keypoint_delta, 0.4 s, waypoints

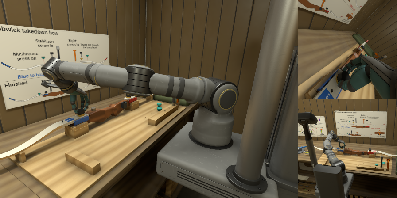R -293 271 695, 0 100 0, 41 0 91, 27, tips 13 19 105, 21 57 106, 6 59 106. Base. Camera 388, 1 29 96, 100 -3 0

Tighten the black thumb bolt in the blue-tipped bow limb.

R501501499530500488470500511t501496500i499506499m500505499 B500500500
